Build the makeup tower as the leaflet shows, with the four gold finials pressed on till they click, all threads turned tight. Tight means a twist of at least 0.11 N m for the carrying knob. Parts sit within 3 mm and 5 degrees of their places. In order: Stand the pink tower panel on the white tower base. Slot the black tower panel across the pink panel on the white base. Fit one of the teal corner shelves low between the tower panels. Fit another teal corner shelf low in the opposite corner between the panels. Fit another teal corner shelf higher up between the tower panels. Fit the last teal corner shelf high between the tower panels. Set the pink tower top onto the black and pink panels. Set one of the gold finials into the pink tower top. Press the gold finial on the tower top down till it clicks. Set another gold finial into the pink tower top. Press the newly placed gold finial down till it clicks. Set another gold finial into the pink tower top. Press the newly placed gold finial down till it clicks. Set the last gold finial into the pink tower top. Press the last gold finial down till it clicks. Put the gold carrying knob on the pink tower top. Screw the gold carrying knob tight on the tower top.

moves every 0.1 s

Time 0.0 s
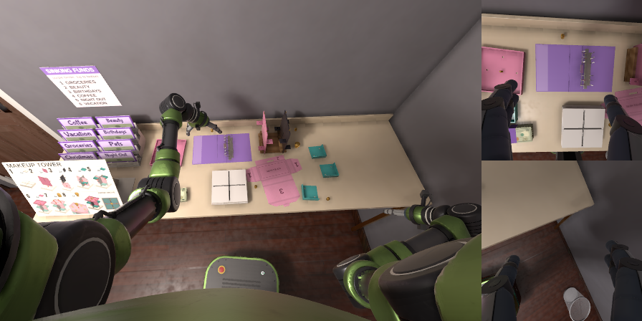C560 R664696306540588524590467471126t500425646i512574647m488574647e579652253 L460693405503597524600498499126t500575645i512426647m488426647e445638305

R499499499 L499499499
L495492494502499500500
L488481486506499500500
L479467475511498501500
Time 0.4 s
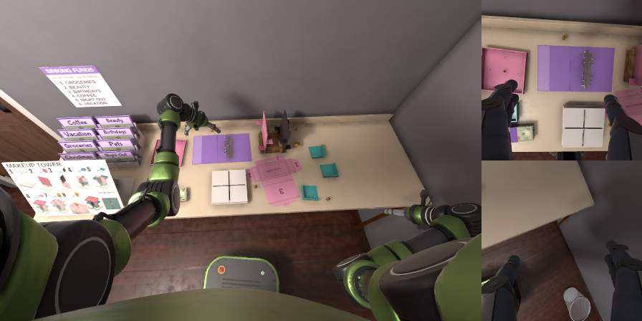C560 R663696306540589524590467471126t500425646i512574647m488574647e579652252 L458690402502596527600498499126t500575645i512426647m488426647e445640302

L472455466515497501500
L467447460517496502500
L465443457518496502500
L463442457519496502500
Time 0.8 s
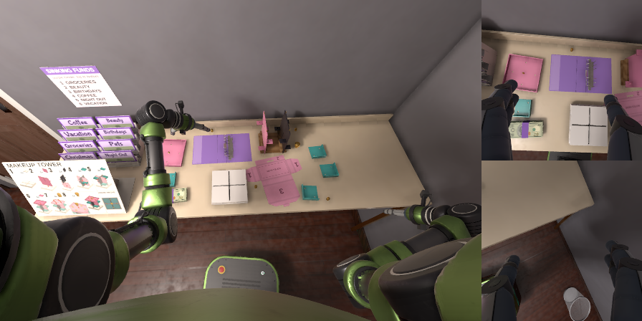C560 R664696306540588524590467471126t500425646i512574647m488574647e579652253 L447673391499589545600500503126t500575645i512426647m488426647e443648286

L463441457519496502500
L464443458519496502500
L465445459518496502500
L470452464516496501500
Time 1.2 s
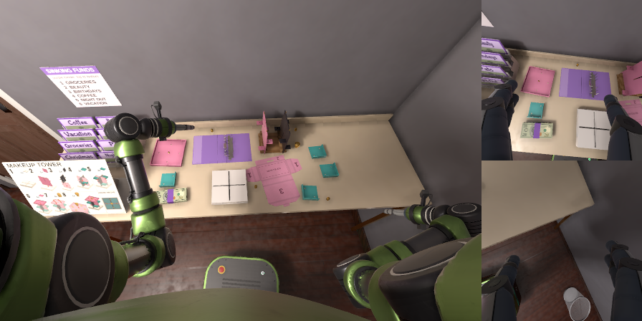C560 R664696306540589524590467471126t500425646i512574647m488574647e579652253 L435654378495577563600500508126t500575645i512426647m488426647e443653271

L475461471513497501500
L483474481509498501500
L490486490
L496494496
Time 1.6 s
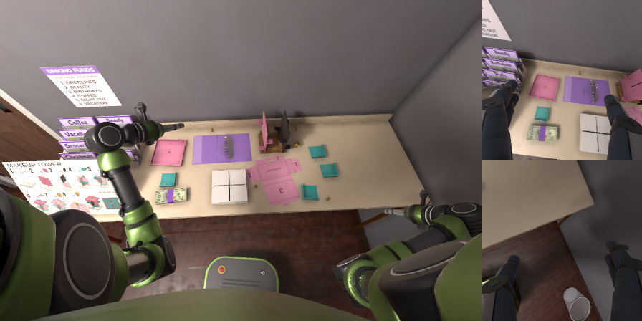C560 R664696306540588524590467471126t500425646i512574647m488574647e579652253 L430645372493571570600500510126t500575645i512426647m488426647e443654265

hold
hold
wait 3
L499499498
L498499498
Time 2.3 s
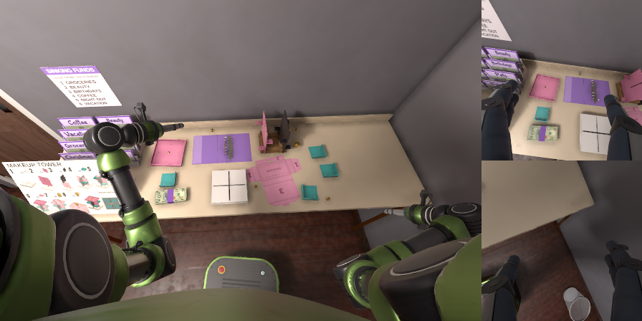C560 R664696306540588524590467471126t500425646i512574647m488574647e579652253 L430645372493571570600500510126t500575645i512426647m488426647e443654265

hold
hold
hold
B500499500
B502492503
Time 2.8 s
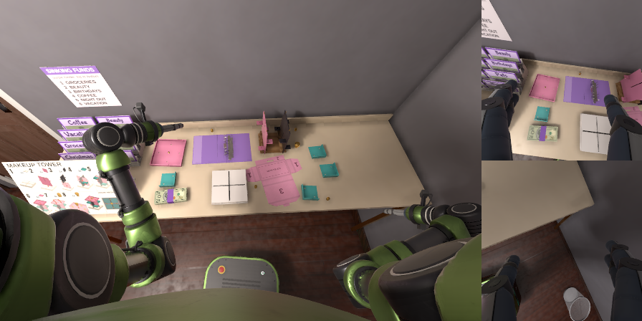C560 R664696306540588524590467471126t500425646i512574647m488574647e579652253 L430645372493571570600500510126t500575645i512426647m488426647e443654265

B506480508
B511466513
B514455517
B516447519
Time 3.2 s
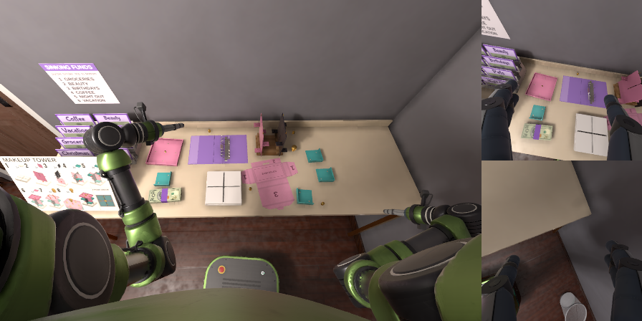C560 R665695306540588524590467470126t500425646i512574647m488574647e579652252 L431645372493571570600500510126t500575645i512426647m488426647e443654265

B517443521
B518443521
B517447520
B514454517
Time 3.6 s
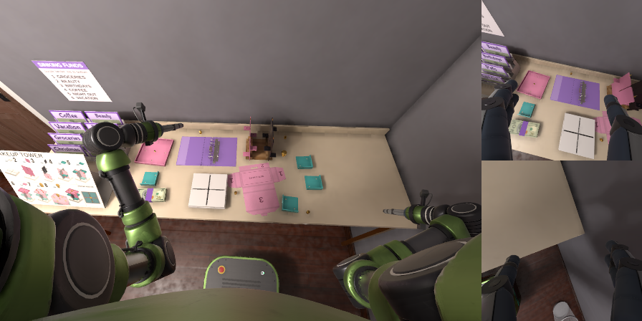C560 R663697306540589524590468471126t500425646i512574647m488574647e575652252 L429645372493571570599501510126t500575645i512426647m488426647e439654264

B510465514
B507477509
hold
hold
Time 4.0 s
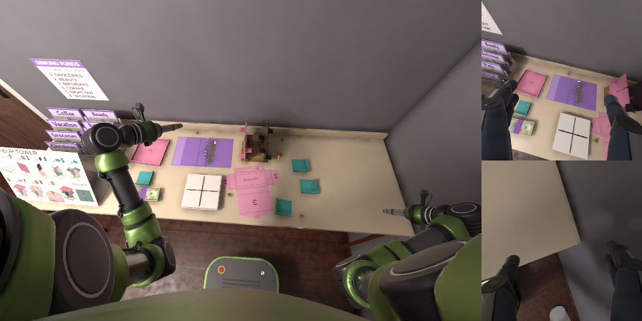C560 R662696306540589524590468471126t500425646i512574647m488574647e576652252 L428645371492571570599501510126t500575645i512426647m488426647e441654264

hold
hold
hold
hold
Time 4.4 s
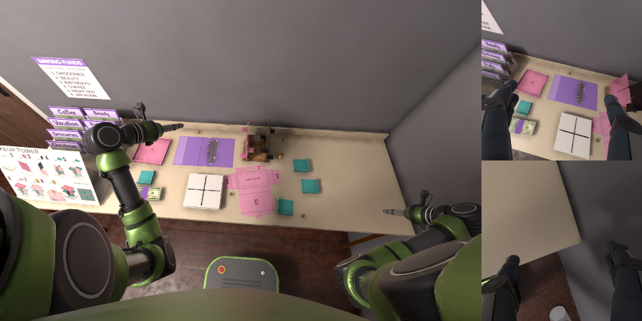C560 R664696306540588524590467471126t500425646i512574647m488574647e580652253 L430645372493571570600500510126t500575645i512426647m488426647e444654265

hold
hold
hold
hold
